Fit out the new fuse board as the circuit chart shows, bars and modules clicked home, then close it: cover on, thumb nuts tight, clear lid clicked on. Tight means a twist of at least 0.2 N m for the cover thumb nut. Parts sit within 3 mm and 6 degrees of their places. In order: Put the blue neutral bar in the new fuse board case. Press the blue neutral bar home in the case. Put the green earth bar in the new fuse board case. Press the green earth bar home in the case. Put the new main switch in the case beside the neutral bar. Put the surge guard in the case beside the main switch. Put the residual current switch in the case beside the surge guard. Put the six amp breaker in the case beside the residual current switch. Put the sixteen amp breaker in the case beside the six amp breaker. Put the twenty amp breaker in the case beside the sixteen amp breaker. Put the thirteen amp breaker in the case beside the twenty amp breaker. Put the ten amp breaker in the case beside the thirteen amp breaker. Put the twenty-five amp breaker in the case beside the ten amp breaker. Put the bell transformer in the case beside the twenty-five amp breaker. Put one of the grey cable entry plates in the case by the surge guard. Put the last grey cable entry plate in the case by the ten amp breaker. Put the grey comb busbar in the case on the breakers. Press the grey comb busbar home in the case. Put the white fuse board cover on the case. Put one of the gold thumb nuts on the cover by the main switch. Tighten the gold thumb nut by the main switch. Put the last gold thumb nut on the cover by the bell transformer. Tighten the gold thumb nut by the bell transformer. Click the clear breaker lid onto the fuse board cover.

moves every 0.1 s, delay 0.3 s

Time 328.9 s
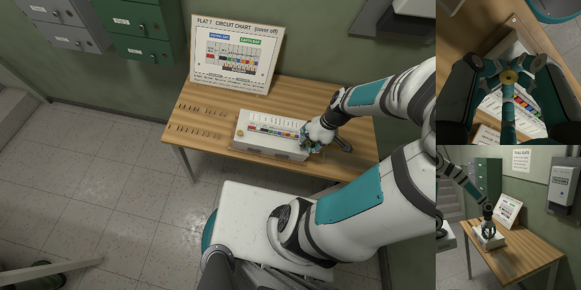C563 R588664329500600500406500534019t500483645i517494646m511514646r489515646l483495646e557528265

R501505499
R501505499
R500505499
R500505499
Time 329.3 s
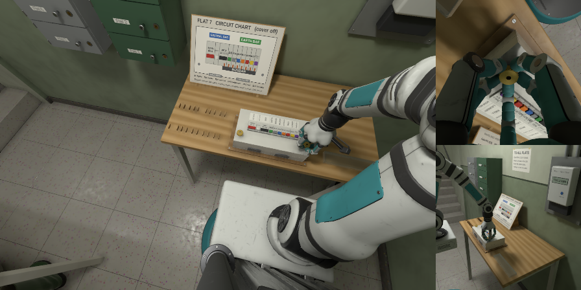C563 R588666329500600500406500534019t500483646i517494646m511514646r489515646l483495646e558528266

Ri485508491m492488492r512489492l513502493
R500499499t500510494i483509489m490486490r513487490l516503491
hold
hold
Rt500510495
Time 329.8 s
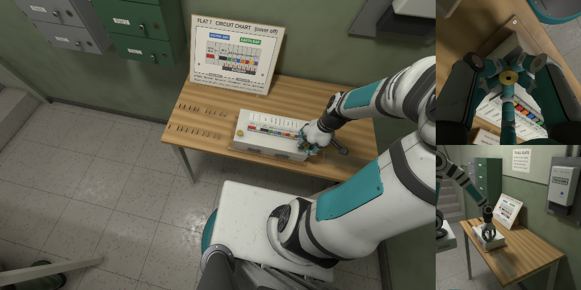C563 R588668329500600501406500534019t500483646i517494646m511514646r489515646l483495646e559529268

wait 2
R500499498500509500500t500512493i480509487m489484488r515485487l519504489
R500499498500518500500t500516490i475511482m486480484r518481483l524506484
R500500499500528500500t500518489i473511480m484478482r519479481l526506482
R500499499500536501500t500519487i471512477m482476479r521477478l528507479
R500499499500544501500t500519488l528507480
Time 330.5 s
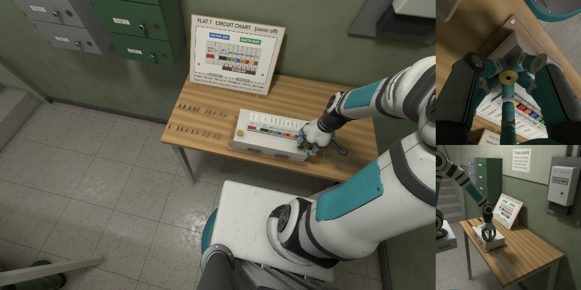C563 R588668329500600500409500542019t500483645i517494646m511514646r489514646l483495646e559529268

R500499499500549500500i471513478
R500499499500551500500l528506480
R500499499500551500500
R500499499500551500500
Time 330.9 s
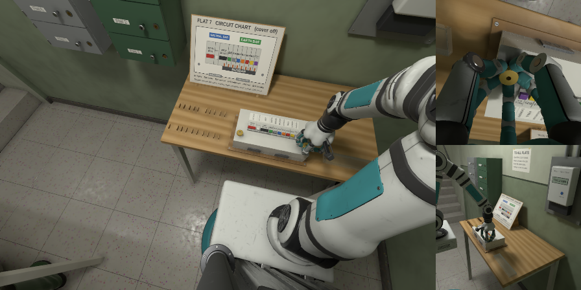C563 R588668329500600500448500585018t500484645i516494646m511514645r490514646l484496645e559529268

R500499499500551500500
R501499499500552501500
R501499499500552501500i472514478l528505481
R501499499500551500500
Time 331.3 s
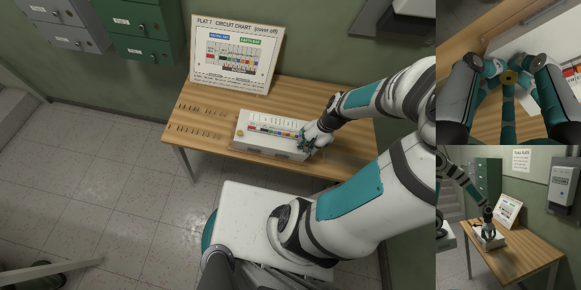C563 R588668329500600500522500597018t500484645i516494646m511514645r490514646l484496645e559529268

R500499499500551500500
R501499499500551500500
R501499499500551500500
R501499499500551500500
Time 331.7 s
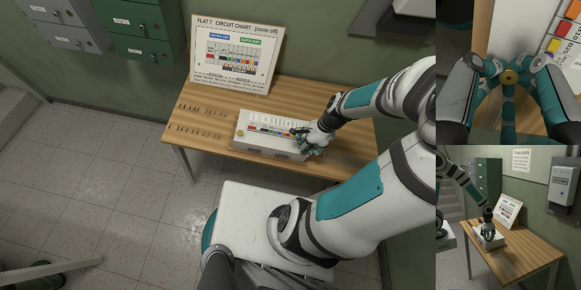C563 R588668329500600500585500553018t500484645i516494646m511514645r490514646l484495645e559529268

R501499499500552500500i472515478m481477479r520477479l528505481
R501498499500552500500
R501498498500551500500
R501499498500551500500
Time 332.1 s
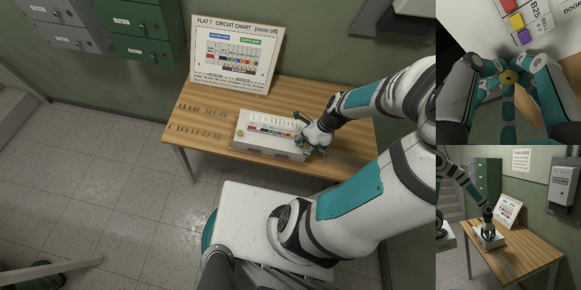C563 R588668329500600500598500478018t500483645i516494646m511513645r490514646l484495645e559529268

R501499498500551500500
R501498498500551500500
R501498498500551500500
R501498498500547500500
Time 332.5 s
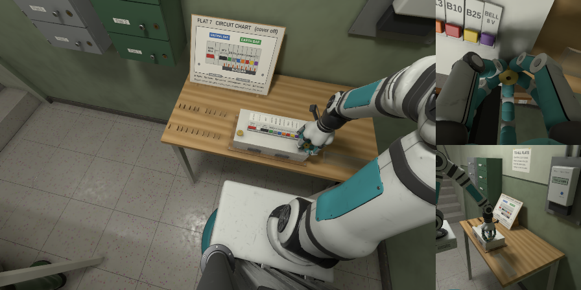C563 R588668329500600500554500416018t500483645i516494646m510514645r489514646l484495645e559529268

R501498498500528500500
hold
hold
R501499499500500500500
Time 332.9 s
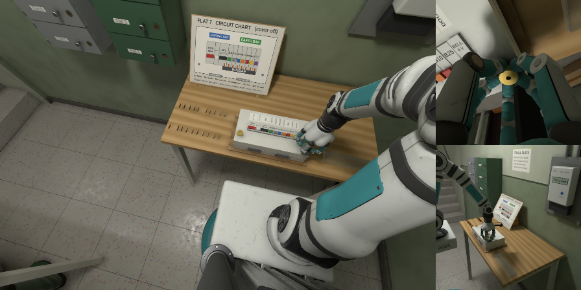C563 R588668329500600500487500401018t500483645i516494646m510514645r489514646l484495645e559529268

hold
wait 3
Rt500518489i472515477m482475478l528505481
hold
hold
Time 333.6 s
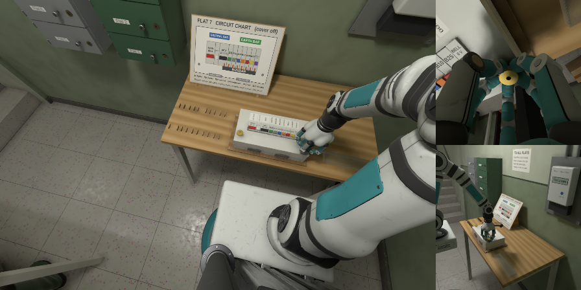C563 R588668329500600500484500401018t500484645i516494646m510514645r489514646l484495645e559529269

hold
Rt500512493i480509487m487483487r515484487l519504489
R500499498500498500500t500503499i495503498m497496498r504496498l505501498
R500498498500495500500t500499500i501500500m501500500r500501500l499500500
R500499498500490500500
R500500498500478500500t500500499i500500499m500500499r500501499l500500499
R501499498500466500500t500500499i500500499m500501499l500500499
R501499499500457500500t500497499i503499499m502503499r499503499l497499499
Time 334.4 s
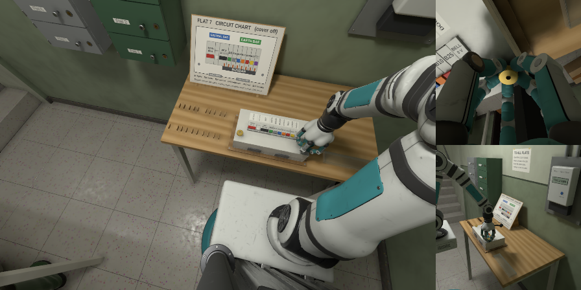C563 R588668329500600500487500401021t500482646i518494647m511515646r488515647l482494646e559529268

R500499499500451500500t500495500i506498500m504505500r497505500l494499500
R500500499500449500500t500494500m504505501l493498500
R501500499501449501500t500496501i504499501l496499501
R501499499500449501500r499502501
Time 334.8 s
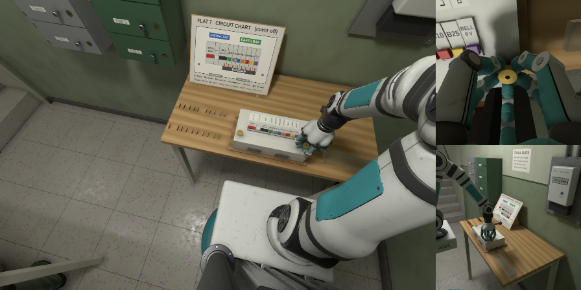C563 R588668329500600500534500406024t500479645i519494646m511516645r488516646l481493646e559529268

R500499499500449500500t500500501l500500501
R500499500500449500500
R500499499500449500500
R501500499500449500500
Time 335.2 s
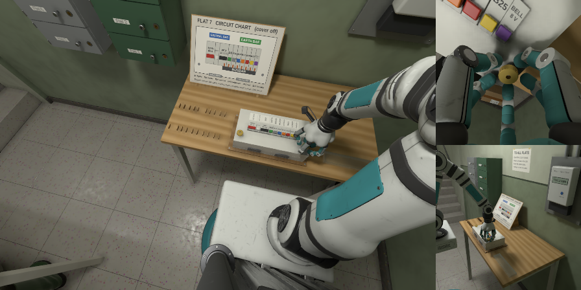C563 R588668329500600500590500457035t500474646i524492646m515521646r485520646l475492646e559529268

R501500499500449500500
R501499499500449500500
R500499499500449501500
R500500499500449501500
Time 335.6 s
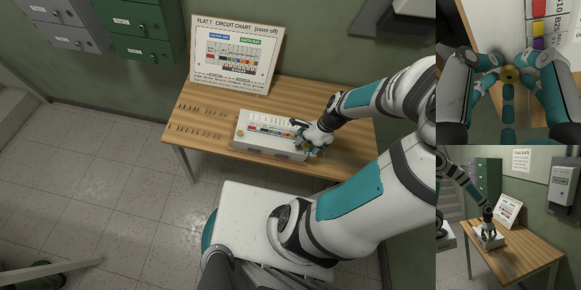C563 R588668329500600500595500533036t500474647i524492646m515521646r484521647l475492647e559529268

R500500500501449500500
R500499500501449500500
R501499499500448500500
R501499499500448500500
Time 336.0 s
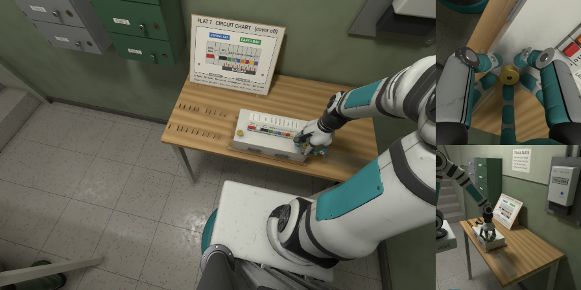C563 R588668329500600500544501590036t500474647i524492646m515521646r484521647l475492647e559529268

R500500499500449500500
R500500499500449499500
R501499499500449500500
R501499499500449500500
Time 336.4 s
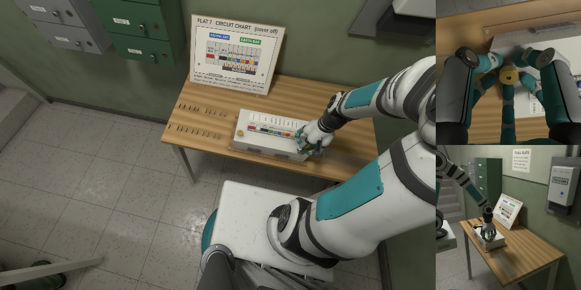C563 R588668329499600500468500595036t500474647i525492646m515521646r484521647l475492647e559529268

R500499499500449500500
R500499499500449500500
R500500500501449500500
R501500499501449500500
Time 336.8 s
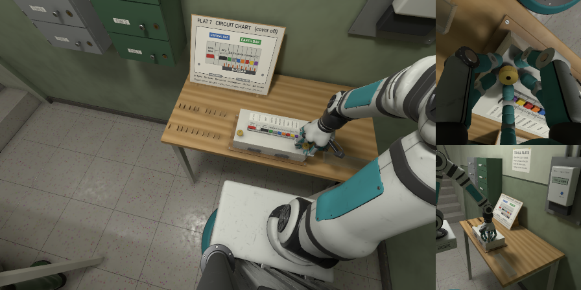C563 R588668329500600500411500545036t500474647i525492646m515521646r484521647l475492647e559529268

R501499499500449500500
R500499499500450500500
R500500499500464500500
R500500499500485500500
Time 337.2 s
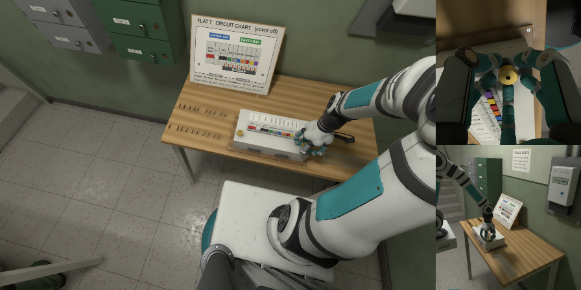C563 R588668329500600500405500469036t500474647i525492646m515521646r484521647l475492647e559529268

hold
hold
R501499499t500501500l501500500
R501499499500501500500t500504500i496501500m498498501r503497500l504501500
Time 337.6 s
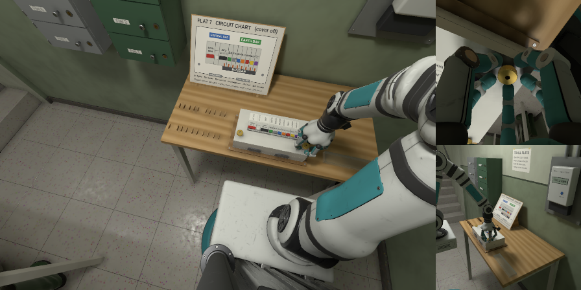C563 R588668329500600500433500426036t500474647i525492646m515521646r484521647l475492647e559529268

R501499499500503500500t500505500i493502500m496495501r505494500l505501500
R500499499500507500500t500505500i495502500m494492500r503496500l505502500
R500500500500517500500t500505500i495502500m497495500r503495500l505502500
R500500500500529500500t500505500i495502500m497496500r503496500l505502500
R501499499500540500500t500504498i494502497m496494497r504494497l507502497
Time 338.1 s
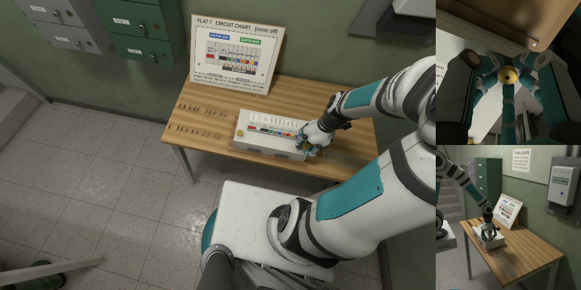C563 R588668329500600500430500429028t500478647i521493647m513518647r487518647l479493647e559529268

R501499499500547500500t500512493i483506489m487484488r511485489l518505489
R500500499500550500500t500519487i474508481m482477479r516477480l527507480
R500499499500551500500
R501498499500552500500t500519487i473508480m481477478r517477480l528508479
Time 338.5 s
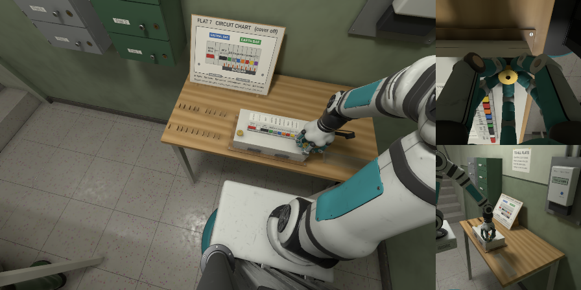C563 R588668329500600500405500470021t500481647i517495647m511514647r489515647l481495647e559529268

R501498499500552500500m480477478l529508479
R501498499500551500500
R501498499500551500500t500519488l529507479
R501498498500551500500
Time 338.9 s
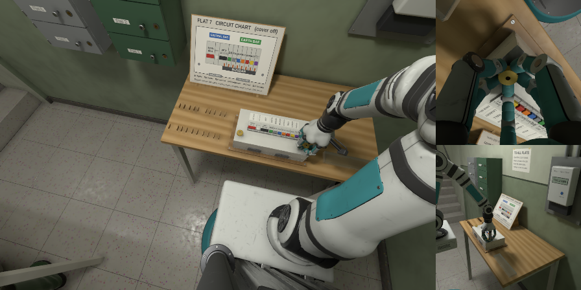C563 R588668329500600500411500546018t500483645i516495645m511513646r490513646l482495646e559529268

R501498498500551500500
R501498498500551500500
R501498498500552500500
R501497498500552500500
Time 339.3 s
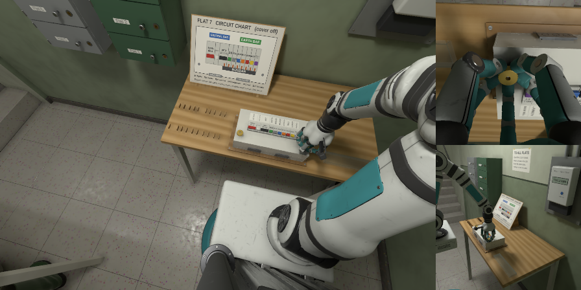C563 R588668329500600500469500595018t500483645i516496645m511513646r490513646l482495646e559529268

R501497498500551500500
R501498498500551500500i473507480m479478478r518478480
R501497498500551500500
R501497498500551500500
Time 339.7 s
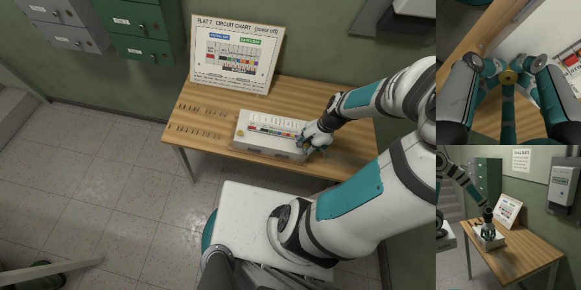C563 R588668329500600500545500589018t500483645i516496645m511513646r490513646l483495646e559529268

R500498498500551500500
R500497498500551501500
R500497498500552501500
R500497498500552500500
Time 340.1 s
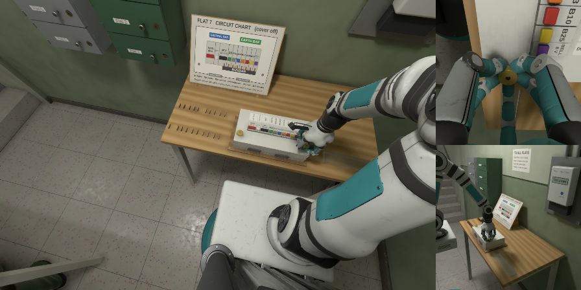C563 R588668329500600500595500532018t500483645i516495645m511513646r490514646l483495646e559529268

R500497498500551500500m478478477l529507479
R500497498500551500500
R500497498500551500500
R500497498500551500500
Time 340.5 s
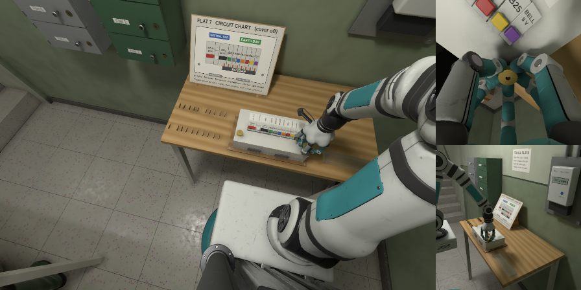C563 R588668329500600500590500456018t500483645i516495645m511513646r490514646l483495646e559529268

R500497498500551500500
R500497499500551500500
R500497499500539500500i473506481
R500497499500522500500
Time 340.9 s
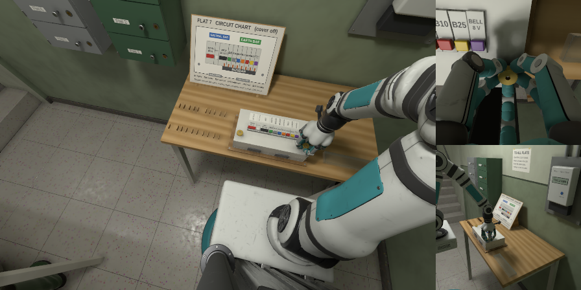C563 R588668329500600500533500406018t500483645i516495645m510513646r490513645l483495646e559529268

R500497499500509500500
hold
hold
Rt500513493i481504489m485484487r513485489l520505488
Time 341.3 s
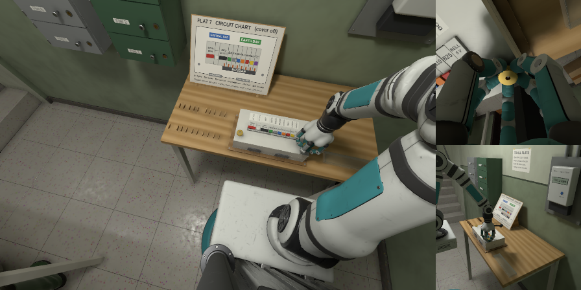C563 R588668329500600500485500401018t500483645i516495645m510513646r490513646l483495646e559529268

R500498499500498500500t500503499i495501498m496496498r503496498l505501498
R500498499500495500500t500499500i501500500m500501500r500501500l499500500
R500498499500490500500
R500499499501478501500t500500499i500500499m500500499r500501499l500500499
R500499499501466501500t500500499i500499499m500500499l500500499
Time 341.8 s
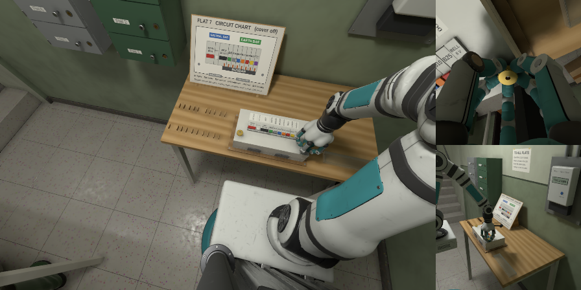C563 R588668329500600500485500401019t500482646i517495646m510513646r489514646l482494646e559529269

R501499499500457500500t500497499i502498499m502502499r499503499l497499499
R500499499500451499500t500494500i505496500m505506500r497506500l495498500
R500500499500449500500t500493501r496506501
R500500499500449500500t500496501i504498501m503504501r497504501l497499501
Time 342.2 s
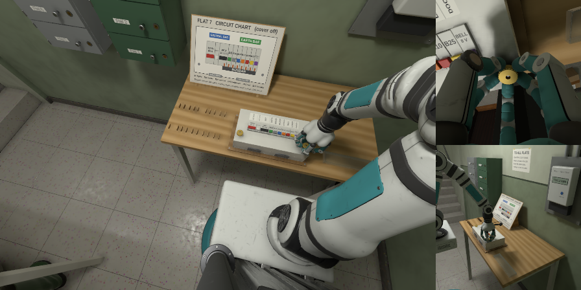C563 R588668329499600500517500402023t500480646i519496646m511515646r488515646l481494646e559529268

R501499499500449500500t500499501
R501499499500449500500
R501499499500449500500
R500500499500449500500l499500500
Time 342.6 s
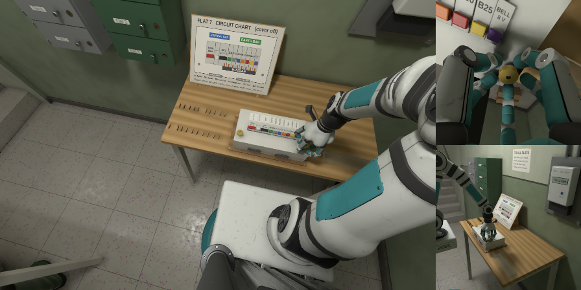C563 R588668329500600500580500441036t500474646i524492646m515520646r485521646l476492646e559529268

R500500499500449500500
R500499499500449500500
R501499499500449500500
R501500499500449500500
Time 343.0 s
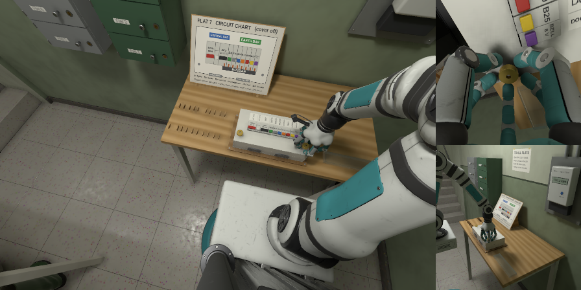C563 R588668329500600500599500514036t500474647i524492646m516521647r484521646l476492646e559529268

R500500499500449500500
R500499499500449500500
R500499499500448500500
R501499499500448500500
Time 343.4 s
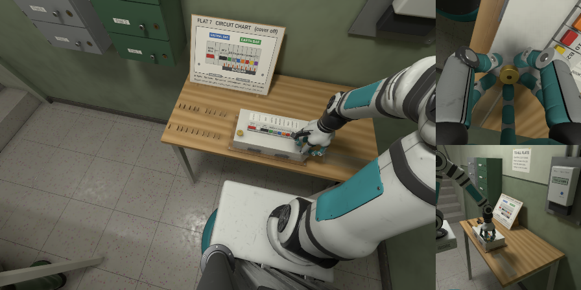C563 R588668329500600500561500580036t500474647i524492646m516521647r484521646l475492646e559529268

R501499500500449500500
R500499500500449500500
R500500499500449500500
R500500499500449500500
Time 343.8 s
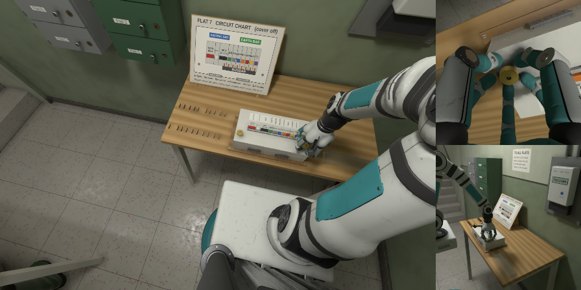C563 R588668329500600500486500599036t500474647i524492646m516521647r484521646l475492646e559529268

R501500499500449500500
R501499499500449500500
R500499499500449500500
R500499499501449500500
